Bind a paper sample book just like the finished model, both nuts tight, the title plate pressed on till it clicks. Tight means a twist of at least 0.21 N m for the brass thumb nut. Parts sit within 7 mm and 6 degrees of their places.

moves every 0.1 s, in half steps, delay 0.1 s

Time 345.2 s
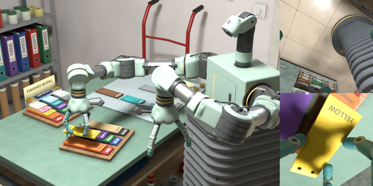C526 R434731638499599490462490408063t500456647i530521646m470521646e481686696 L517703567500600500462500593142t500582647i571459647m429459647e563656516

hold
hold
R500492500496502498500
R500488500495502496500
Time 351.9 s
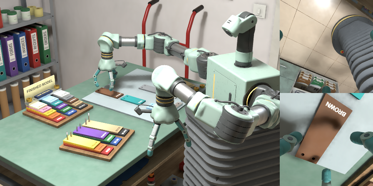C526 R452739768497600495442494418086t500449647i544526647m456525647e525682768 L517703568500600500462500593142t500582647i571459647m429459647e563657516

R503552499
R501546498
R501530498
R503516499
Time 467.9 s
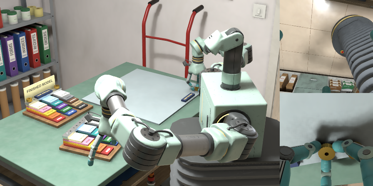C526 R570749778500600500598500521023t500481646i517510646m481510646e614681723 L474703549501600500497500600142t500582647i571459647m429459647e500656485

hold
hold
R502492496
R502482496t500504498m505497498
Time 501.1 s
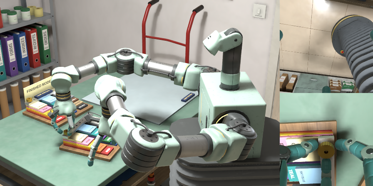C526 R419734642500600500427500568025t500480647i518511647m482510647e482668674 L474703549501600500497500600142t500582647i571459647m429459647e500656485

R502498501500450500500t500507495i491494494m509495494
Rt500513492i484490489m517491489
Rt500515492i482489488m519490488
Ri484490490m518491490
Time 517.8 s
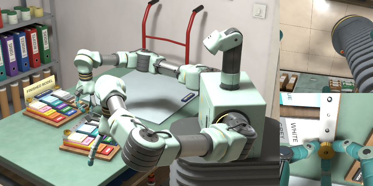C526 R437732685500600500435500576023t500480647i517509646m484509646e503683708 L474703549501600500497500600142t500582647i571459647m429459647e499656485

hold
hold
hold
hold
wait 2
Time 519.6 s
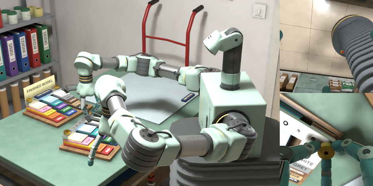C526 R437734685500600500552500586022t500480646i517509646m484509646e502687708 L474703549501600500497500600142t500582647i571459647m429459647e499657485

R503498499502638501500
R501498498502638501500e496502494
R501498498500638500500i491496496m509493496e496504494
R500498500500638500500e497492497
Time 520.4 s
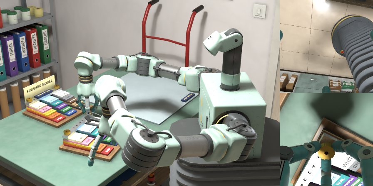C526 R437734685500600500580500440022t500481646i517510646m484509646e503687708 L474703549501600500497500600142t500582647i571459647m429459647e499656485

R503498499500638500500e497498497
R503498499500638500500
R503498499500638500500e495500496
R503498499500640500500e493498495
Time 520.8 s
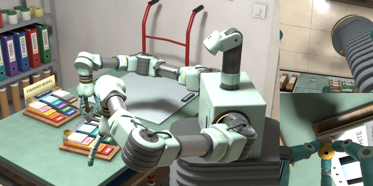C526 R437734685500600500510500400022t500481646i517509646m484509646e503688708 L474703549501600500497500600142t500582647i571459647m429459647e499657485

R503498499500640500500
R503498499500638500500e492504492
R503498499500638500500e492502492
R503498499500638500500
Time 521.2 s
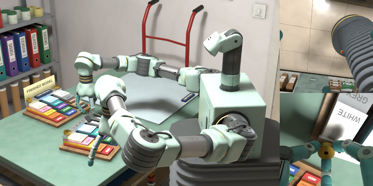C526 R437734685500600500433500426022t500481646i517509646m484509646e503688708 L474703549501600500497500600142t500582647i571459647m429459647e499656485

R503498499500638500500
R503498499500632500500t500505498i493496497m507495497
R503498499500596500500t500502499i497499499m502498499
R503498499500554500500t500499500i501500500m499500500
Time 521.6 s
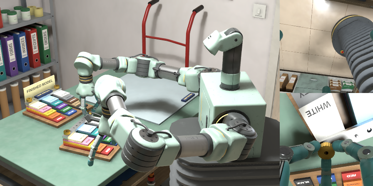C526 R437734685500600500400500495023t500480646i517509646m484509646e502690707 L474703549501600500497500600142t500582647i571459647m429459647e499656485

Rt500498500i502501500m498501500
Rt500497500i503502500m497501500
Rt500496500i503502500m497502500
Rt500496500i503502500m496503500
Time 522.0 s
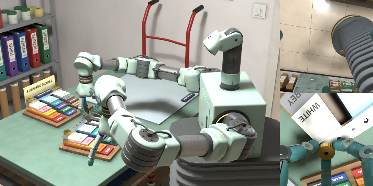C526 R437734685500600500400500503030t500477646i520511646m481511646e502691707 L474703549501600500497500600142t500582647i571459647m429459647e499656485

Ri502502500
R503496499500492500500
R503496497500452500500
R503496497500406500500m499500500
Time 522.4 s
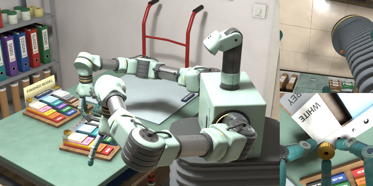C526 R437734685500600500400500496036t500474646i522513646m478513646e502690707 L474703549501600500497500600142t500582647i571459647m429459647e499656485

R503498497500370500500
R503496499500360500500
R503498499500358500500
R501496498499358502500
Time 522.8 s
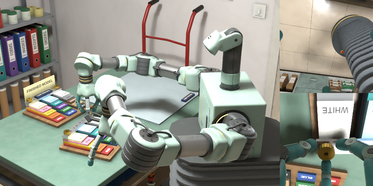C526 R437734685500600500434500425036t500474646i522513646m477513646e503686708 L474703549501600500497500600142t500582647i571459647m429459647e499656485

R501496498500356500500
R503496499500356500500
R503496499500356500500
R503496499500356500500
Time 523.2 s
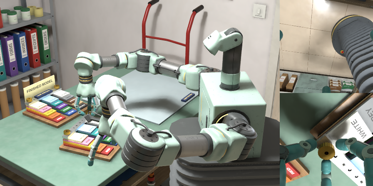C526 R437734685500600500515500401036t500474646i522513646m477513646e503682709 L474703549501600500497500600142t500582647i571459647m429459647e499656485

R503496499500356500500
R503496499500356500500
R503496497500358500500
R503496497500358500500
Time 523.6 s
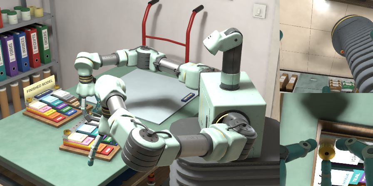C526 R437734685500600500585500447036t500474646i522513646m477513646e503678709 L474703549501600500497500600142t500582647i571459647m429459647e499656485

R503496499500356500500
R503498499500356500500
R503496499500356500500
R503496497500356500500
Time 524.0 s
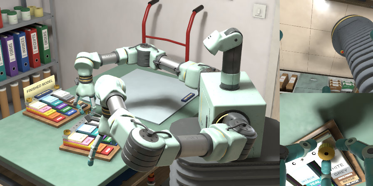C526 R437734685500600500595500531036t500474646i522513646m477513646e503675709 L474703549501600500497500600142t500582647i571459647m429459647e499656485

R503496499500356500500
R503498499500356500500
R503496499500358500500
R503496499500356500500
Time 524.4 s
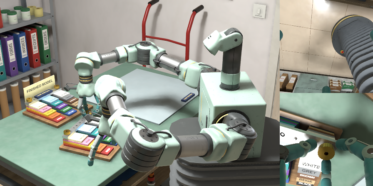C526 R437734685500600500538500593036t500474646i522513646m477513646e504672708 L474703549501600500497500600142t500582647i571459647m429459647e499656485

R503496499500356500500
R503498499500356500500t500503500i497498500m503498500
R503496499500358500500t500504500i496498500m504498500
R502496496500364500500t500504500m504498500
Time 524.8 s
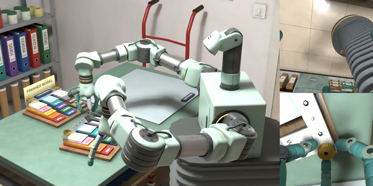C526 R437734685500600500454500589031t500476646i520512646m479512646e504670708 L474703549501600500497500600142t500582647i571459647m429459647e499656485

R503496499500404500500t500504500i496498500m504498500
Rt500504500i496498500m504498500
R503496499t500502500i496498500m504498500
Rt500502499i497498498m504498498
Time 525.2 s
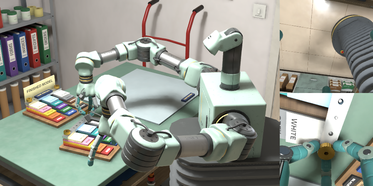C526 R437734685500600500422500562025t500479647i517511647m482510647e504669708 L474703549501600500497500600142t500582647i571459647m429459647e499656485

R503498499500500500500t500506497i493495496m508496496
Rt500508496i490493494m511494494
Ri490494495m510494495
R503496499500508500500
R503496499500548500500
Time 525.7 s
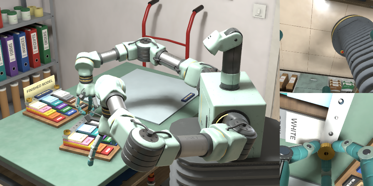C526 R437734685500600500421500562023t500480646i517510646m483510646e504669708 L474703549501600500497500600142t500582647i571459647m429459647e499656485

R503496499500596500500
R503496497500632500500
R503496497500644500500
R501496498500646500500
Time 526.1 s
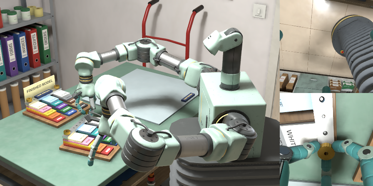C526 R437734685500600500466500594023t500480646i517510646m483510646e504670708 L474703549501600500497500600142t500582647i571459647m429459647e499656485

R501496498500646500500
R503496499500646500500
R503496497502646501500
R503496499502646501500
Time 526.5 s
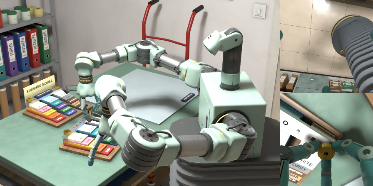C526 R437734685500600500551500586023t500480646i517510646m483510646e504673708 L474703549501600500497500600142t500582647i571459647m429459647e499656485

R501496498500646500500
R501496498499646502500
R501496498500646500500e493526495
R503496499502646501500
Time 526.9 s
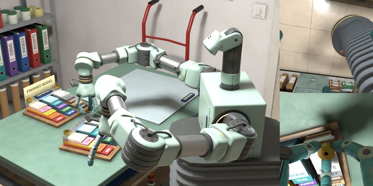C526 R437734685500600500599500515023t500480646i517510646m483510646e504676709 L474703549501600500497500600142t500582647i571459647m429459647e499656485

R503496499500646500500
R501496498500646500500
R501496498500646500500
R501496498500646500500
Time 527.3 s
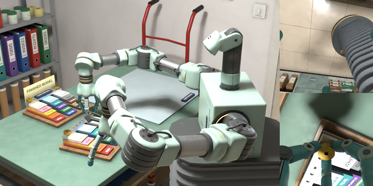C526 R437734685500600500575500433023t500480646i517510646m483510646e503680709 L474703549501600500497500600142t500582647i571459647m429459647e499657485

R503496499500646500500
R503496499500646500500
R503496499500646500500
R503496499500646500500m508493495
